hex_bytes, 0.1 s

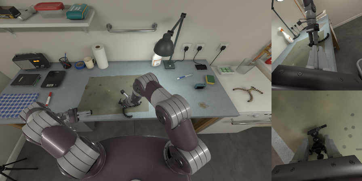R -106 820 450, -49 83 28, 51 1 86, 44. L -332 734 331, 96 12 26, 12 65 -75, 5. Camera 846, 0 81 58, 100 0 0

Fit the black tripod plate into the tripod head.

800800800800800800882800800800800800800FFF
